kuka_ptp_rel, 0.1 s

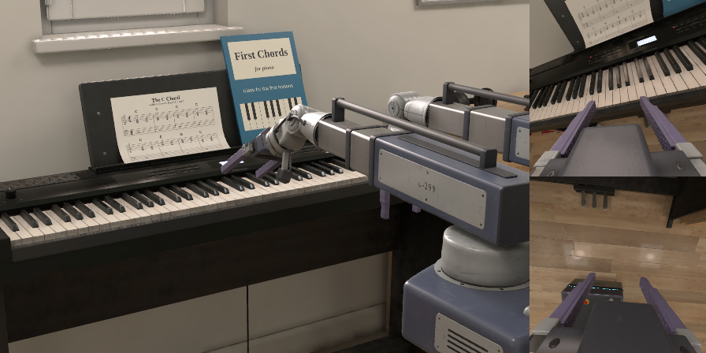R joints -1 92 92 0 -90 1, 635 -162 718, 0 0 -100, 0 -100 0, 80. L joints -6 70 99 -22 -39 9, 805 151 815, 79 16 -59, 0 -97 -26, 80. Torso joints 467. Camera -781 1045 1327, 82 -49 -28, -51 -86 0

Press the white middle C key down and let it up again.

L: PTP_REL {A1 -0.15, A2 -8.3, A3 -8.5, A4 -0.58, A5 0.74, A6 0.75}
